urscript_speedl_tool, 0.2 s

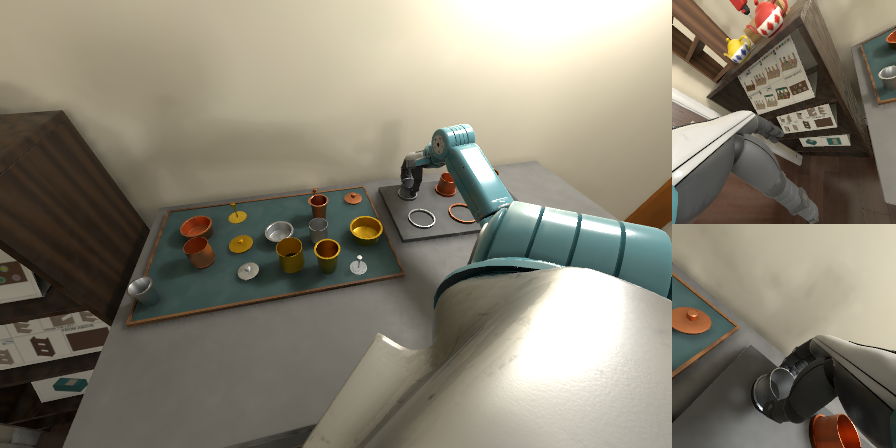R 219 474 636, -3 100 0, -16 -1 99, 44, tips 15 16 124, 21 75 125, 4 74 125. L -500 314 -15, 0 100 0, 79 0 -62, 96, tips 15 12 123, 21 -106 124, 4 -106 125. Base. Head -52 45. Camera 1329, 0 71 71, 100 0 0

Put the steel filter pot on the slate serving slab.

speedl(in_tool([0.000, -0.004, -0.005, 0.00, 0.00, 0.00]), a=5) # right
rq_move(126) # right
set_thumb([-0.001, -0.011, 0.000]) # right
set_index([0.000, 0.007, 0.000]) # right
set_middle([0.000, 0.006, 0.000]) # right
speedl(in_tool([0.000, 0.000, 0.000, 0.00, 0.00, 0.00]), a=5) # left
rq_move(0) # left
set_thumb([0.000, 0.000, 0.000]) # left
set_index([0.000, 0.000, 0.000]) # left
set_middle([0.000, 0.000, 0.000]) # left
set_base([0.000, 0.000, 0.00])
set_head([0.00, 0.00])
